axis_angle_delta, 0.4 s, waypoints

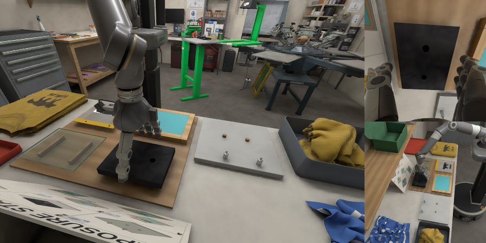R 663 295 81, 0 0 -100, -100 4 0, 152, tips 0 -93 175, 30 91 177, 0 91 177, -30 91 177. Base. Camera 997 476 435, -82 -13 -56, -18 98 4

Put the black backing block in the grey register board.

position: 0.0 0.0 -3.3; rotation: 0.90 -0.42 0.12 0.1; thumb: 0.0 0.0 0.0; index: 0.0 0.0 0.0; middle: 0.0 0.0 0.0; ring: 0.0 0.0 0.0
base: 0.0 0.0 0.0
